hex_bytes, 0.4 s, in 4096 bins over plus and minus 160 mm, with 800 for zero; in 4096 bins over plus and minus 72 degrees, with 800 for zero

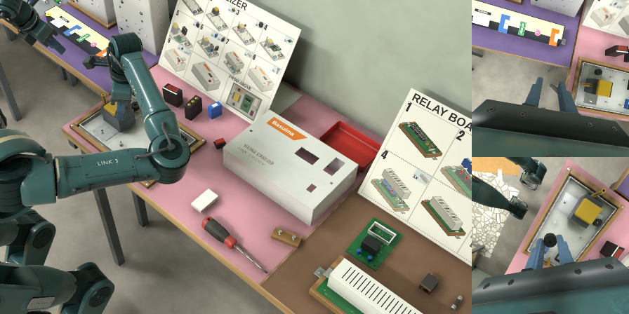R -291 1062 1066, -19 98 0, -3 -1 100, 25. L -494 1036 1290, 30 90 31, 74 -1 -67, 30. Base. Camera 1214, 0 76 65, 100 0 0

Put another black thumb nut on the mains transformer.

92190E8D28A07A4429FED800800800800800800B95800800800
